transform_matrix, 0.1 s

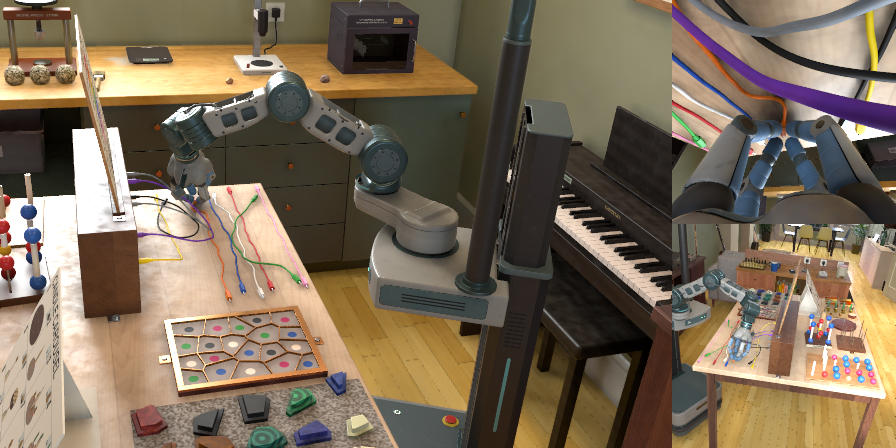R 664 -135 25, 4 -48 -87, 76 -56 34, 13, tips 0 -16 158, 16 0 158, 0 15 158, -15 0 158. Base. Camera 37 1670 925, 12 -88 -45, -98 -17 7
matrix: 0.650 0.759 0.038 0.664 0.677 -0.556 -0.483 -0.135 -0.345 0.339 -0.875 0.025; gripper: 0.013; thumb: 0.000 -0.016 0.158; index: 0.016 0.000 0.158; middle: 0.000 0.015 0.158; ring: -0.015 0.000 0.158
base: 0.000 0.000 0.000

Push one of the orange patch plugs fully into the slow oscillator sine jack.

matrix: 0.651 0.758 0.037 0.664 0.676 -0.556 -0.483 -0.136 -0.346 0.339 -0.875 0.025; gripper: 0.000; thumb: 0.000 -0.010 0.158; index: 0.010 0.000 0.158; middle: 0.000 0.010 0.158; ring: -0.010 0.000 0.158
